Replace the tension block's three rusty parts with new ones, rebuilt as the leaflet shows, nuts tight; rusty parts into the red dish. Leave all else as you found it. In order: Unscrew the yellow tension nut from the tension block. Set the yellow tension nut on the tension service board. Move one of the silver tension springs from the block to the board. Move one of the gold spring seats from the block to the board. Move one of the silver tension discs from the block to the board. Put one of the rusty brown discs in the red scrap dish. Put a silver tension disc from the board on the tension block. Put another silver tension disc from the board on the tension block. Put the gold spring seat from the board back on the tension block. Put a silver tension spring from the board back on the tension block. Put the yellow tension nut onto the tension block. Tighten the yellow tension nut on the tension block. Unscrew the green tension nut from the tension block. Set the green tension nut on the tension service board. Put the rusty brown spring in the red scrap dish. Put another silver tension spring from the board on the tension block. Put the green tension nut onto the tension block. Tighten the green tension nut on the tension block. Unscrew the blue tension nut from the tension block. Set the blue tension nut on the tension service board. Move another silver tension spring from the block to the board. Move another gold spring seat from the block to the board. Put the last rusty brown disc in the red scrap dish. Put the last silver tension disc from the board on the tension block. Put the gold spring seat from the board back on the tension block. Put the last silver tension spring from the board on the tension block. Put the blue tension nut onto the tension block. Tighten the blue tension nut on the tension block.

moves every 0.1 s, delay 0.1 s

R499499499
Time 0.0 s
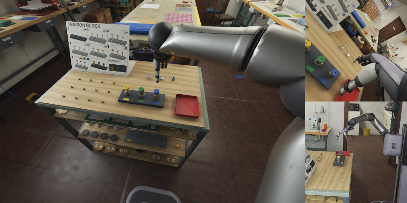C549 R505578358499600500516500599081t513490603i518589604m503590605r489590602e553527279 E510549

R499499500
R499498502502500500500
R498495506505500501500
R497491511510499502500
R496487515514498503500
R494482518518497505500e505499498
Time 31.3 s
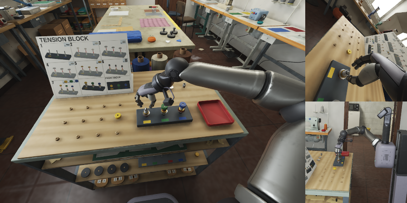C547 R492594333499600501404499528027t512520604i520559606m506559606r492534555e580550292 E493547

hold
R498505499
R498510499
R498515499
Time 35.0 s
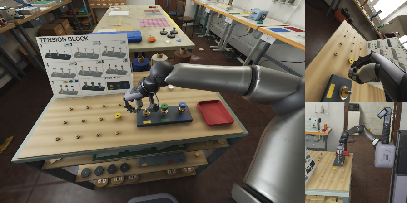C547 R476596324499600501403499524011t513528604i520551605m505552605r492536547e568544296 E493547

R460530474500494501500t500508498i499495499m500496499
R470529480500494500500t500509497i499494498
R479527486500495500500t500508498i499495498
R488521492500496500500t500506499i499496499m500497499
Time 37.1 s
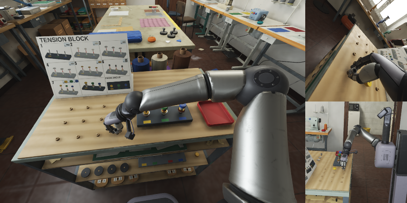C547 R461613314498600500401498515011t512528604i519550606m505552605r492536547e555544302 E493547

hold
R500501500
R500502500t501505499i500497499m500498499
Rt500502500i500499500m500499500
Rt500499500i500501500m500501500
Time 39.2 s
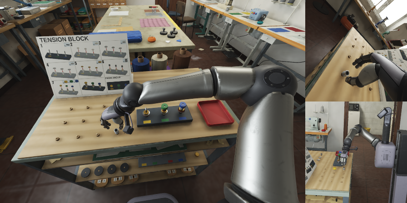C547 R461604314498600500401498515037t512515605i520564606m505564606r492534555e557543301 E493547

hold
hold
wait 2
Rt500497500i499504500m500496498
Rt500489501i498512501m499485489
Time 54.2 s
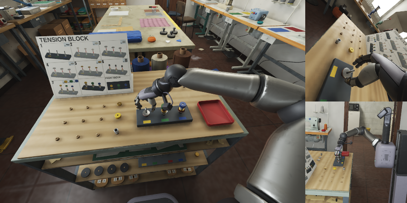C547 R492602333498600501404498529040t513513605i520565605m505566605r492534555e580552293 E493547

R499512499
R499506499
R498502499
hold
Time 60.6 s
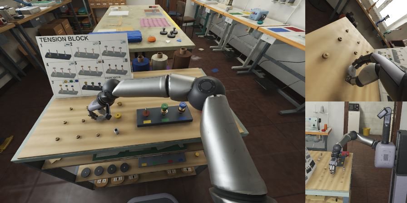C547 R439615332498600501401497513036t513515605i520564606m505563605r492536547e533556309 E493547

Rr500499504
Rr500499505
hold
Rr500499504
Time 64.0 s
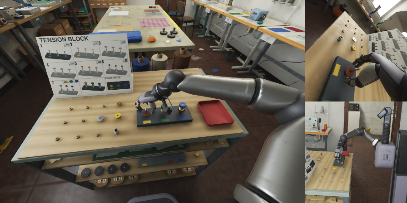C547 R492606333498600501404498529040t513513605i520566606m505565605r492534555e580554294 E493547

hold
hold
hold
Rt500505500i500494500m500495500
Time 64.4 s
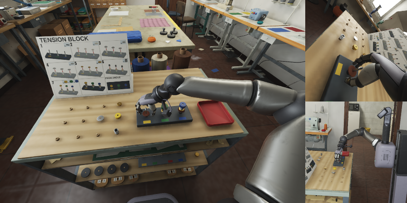C547 R492608333498600501404498529040t513513605i520566606m505565605r492534555e580554294 E493547

hold
Rt500505500i500494500m500495500
Rt500505500i500495500m500495500
Rt500505500m500496500
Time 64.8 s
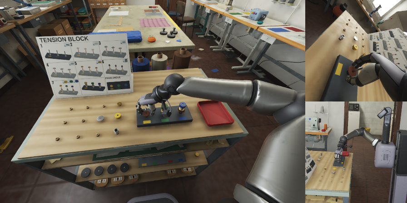C547 R492607333498600501404498529029t513518605i520559606m505560605r492534555e580554294 E493547

Rt500501500m500499500
Rt500505499i500496499m500499499r500500499
Rt500509497i499494498m500497498r500500498
Rt501511497m500495498
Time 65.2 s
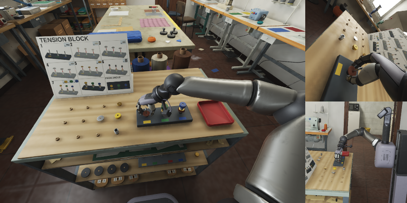C547 R492607333498600501404498529026t513519604i520558605m505558605r492534554e580554294 E493547

Rm500496499r500500497
R499499499t501511498i499492499m500495499
R499497499r500500498
R499495499i499492498r500500498
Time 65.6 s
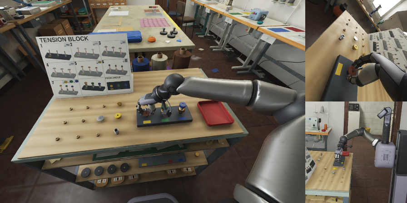C547 R492607333498600501404498529026t513520604i520558606m505558605r492534552e580554294 E493547

R499493499
R499491500r500500498
R499490500
R499488499t502512498r500501498
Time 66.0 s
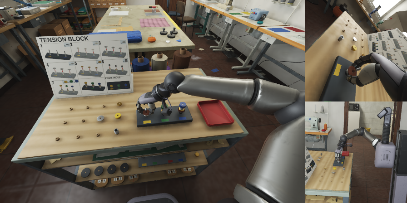C547 R491604333498600501404498529026t512519604i520557605m505558605r492534549e580553293 E493547

R499487499
R499485499
R499484499
R499483499t502512497r500501499
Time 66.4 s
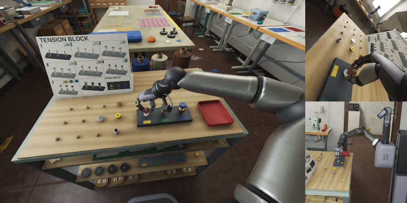C547 R491600333498600501404498529026t513519605i520557605m505558605r492535548e580552293 E493547

R499484499
R504483500
R511482502
R525482504
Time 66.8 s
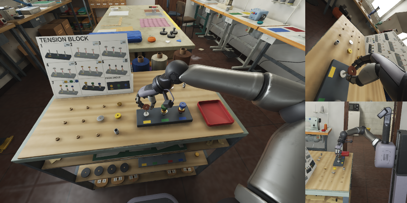C547 R493595334498600501404498529026t513520605i520558605m505558605r492536547e581550291 E493547

R541485507e523513484
R554489510
R562493511
R565496511
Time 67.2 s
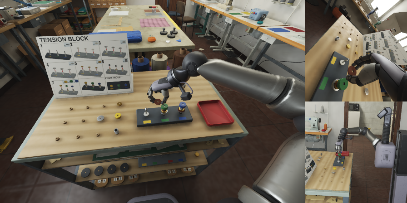C547 R509590337498600501404498529026t513520604i520558605m505557605r492536547e589555285 E493547

R565499511
R566502511
R566505512
R566507512
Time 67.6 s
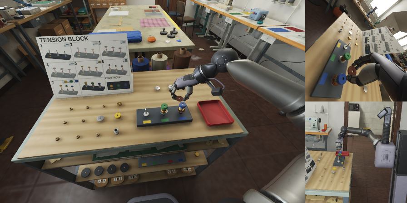C547 R535591342498600501404498529026t513520604i520558605m505557605r492536547e597562277 E493547

R565509512
R564511511
R563514511
R559516510
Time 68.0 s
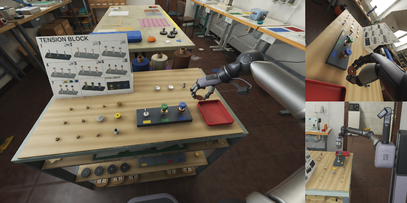C547 R554595346498600501404497529026t513520604i520558605m505557605r492536547e600566272 E493547

R552519509
R541520507
R530522505
R518519503500501499500
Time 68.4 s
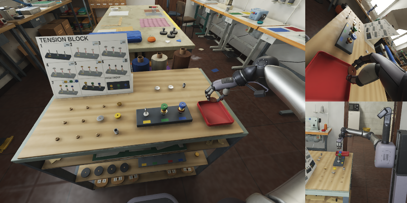C547 R570601348498600501404498529026t513520604i520558605m505557605r492536547e601568272 E493547

R509516501
R503510500
hold
hold
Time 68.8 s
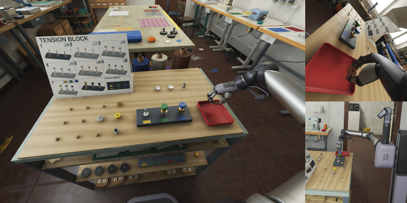C547 R573606349498600501404498529026t513520604i520558605m505557605r492536547e601569271 E493547

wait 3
R499499500t500512497r499501499
hold
R498499500
hold
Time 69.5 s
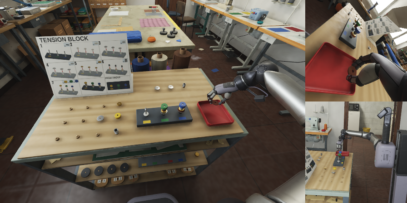C547 R573606349498600501404498529026t513520604i520558605m505558605r491536546e601569271 E493547

hold
R499499500
hold
hold
R500504499
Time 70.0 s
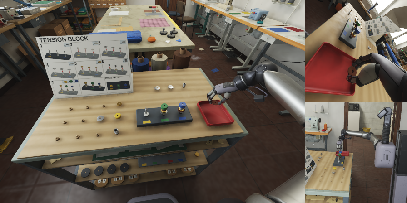C547 R572606349498600501404498529026t512520604i520558605m505558605r491537546e601569272 E493547

R500510499
R500517499
R499520500
R499518500
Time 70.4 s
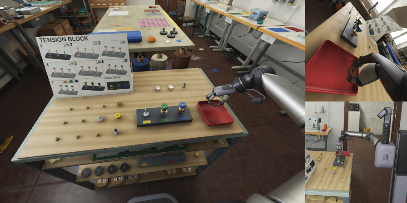C547 R573611349498600501404498529026t512520604i520558605m505558605r491537546e601570271 E493547

R499513500t502509498i500495499m500497499
R499507499t501503500i500498500m500499500
Rt500499500i500501500m500501500
Rt499498500i499502500m500502500
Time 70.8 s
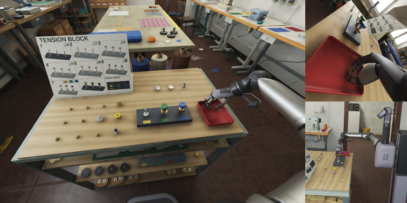C547 R573615349498600501404498529027t513518605i520558606m505558605r491537546e602571271 E493547

Rt500497500i500503500m500503500
Rt500496500i500504500m500504500
Rt500495500i500505500m500504500r500499504
Rm500504500
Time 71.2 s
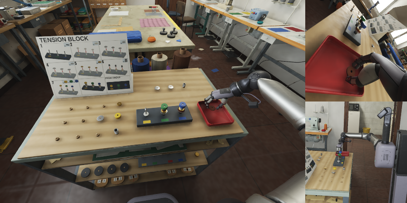C547 R573615349498600501404498529035t513515605i520563606m505562605r491536547e602571271 E493547

Rt500496500m500502500r501497506
Rr501498506
hold
hold
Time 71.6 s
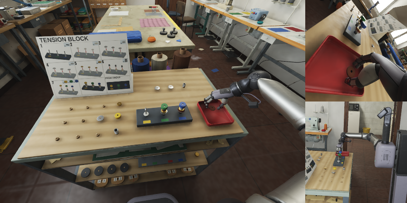C547 R573615349498600501404498529040t512512605i520565606m505564605r492534555e602571271 E493547

Rt501500500
Rt500501500
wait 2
R499494500i500501500m500501500
R499488500500501500500e500501501
R496482501500502500500e500501500
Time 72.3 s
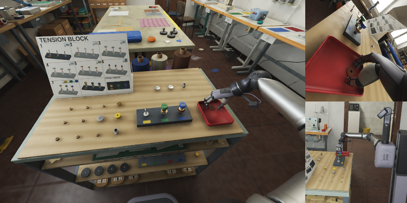C547 R572612349498600501405498530040t513512605i520566606m505565605r492534555e602571271 E493547

R492479503500503500500m500501500
R481481509500503500500
R468484517500503500500
R456489523500503500500
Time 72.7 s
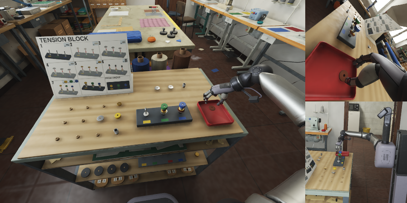C547 R565606353498600501406498533041t513513605i520566606m505566605r492534555e600569274 E493547

R448492527500503500500
R444495529500504500500
R443496530500504500500
R442498531500504500500
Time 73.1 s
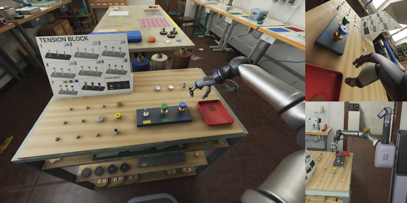C547 R549605362499600500407499537041t513513605i520566606m505566605r492534555e593564284 E493547

R442499531501503500500
R442501531501503501500
R443502530501503501500
R444503529501504500500
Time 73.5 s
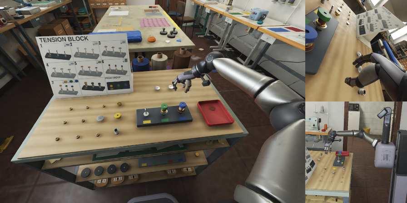C547 R530605372498600500409498540041t513513605i520566606m505566605r492534555e580561296 E493547

R445504528501504500500e457503529
R450505526501504500500
R456507522
R465508517501503500500
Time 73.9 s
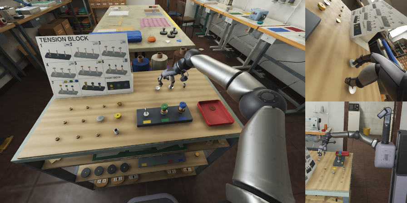C547 R513607381498600500410498544041t513513605i520566606m505566605r492534555e565562305 E493547

R473508513501503500500
R482507509501503500500
R489506505
R494504502500501500500
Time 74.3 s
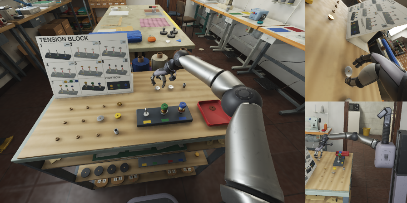C547 R505610385498600501412498547041t513513605i520566606m505566605r492534555e558564309 E493547

hold
R499500499
hold
hold
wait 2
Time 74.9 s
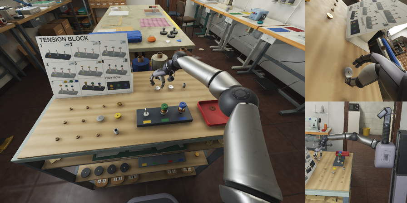C547 R505611385498600501412498547041t513513605i520566606m505566605r492534555e557564309 E493547

R500498498
hold
hold
R499499499
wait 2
R499503499
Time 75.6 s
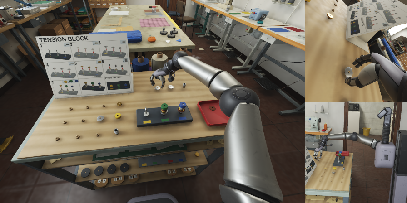C547 R505611385498600501412498547041t513513605i520566606m505566605r492534555e558564309 E493547

R499507499
R499510499
R499509499
R499507499
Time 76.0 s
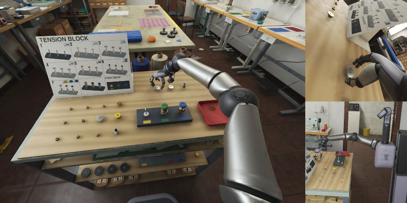C547 R505613385498600501412498547041t513513605i520566606m505566605r492534555e558565309 E493547

hold
hold
R499500499
Rt500505500i500494500m500495500
hold
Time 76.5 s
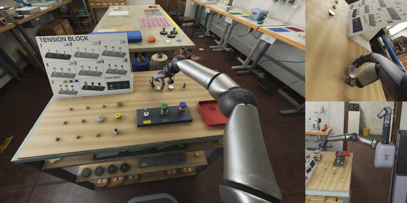C547 R505615385498600501412498547041t513513605i520566606m505566605r492534555e558566309 E493547

Rt500505500m500495500
Rt500505500i500495500m500495500
Rt500504500m500495500
Rt500504500
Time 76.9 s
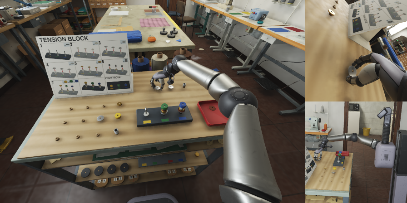C547 R505615385498600501412498547029t513518605i520559606m505559605r492534555e558566309 E493547

Rt500504499i500497499m500499499
Rt501508498i499496499m500498499r500500498
Rt501512497i499494498m500497498
Rm500496499r500500497
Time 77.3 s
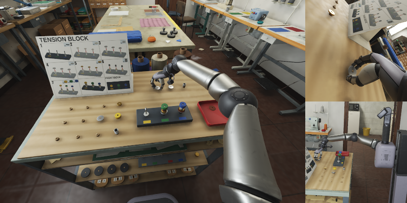C547 R505615385498600501412498547027t513519604i520558606m505558605r492534554e558566309 E493547

Rt501512498i499493499m500495499
R499498499t501511498m500495499r500500498
R499496499r500500498
R499494499t501507499i500494499m500497499r500500498
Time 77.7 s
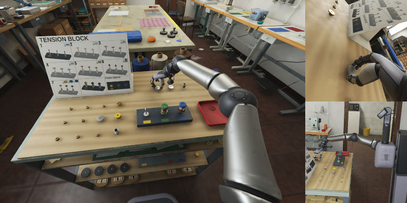C547 R505615385498600501412498547026t513520604i520558606m505558605r492534551e558566309 E493547

R499492499r500500498
R499491499r500500498
R499489495r500501498
R497484489500499500500
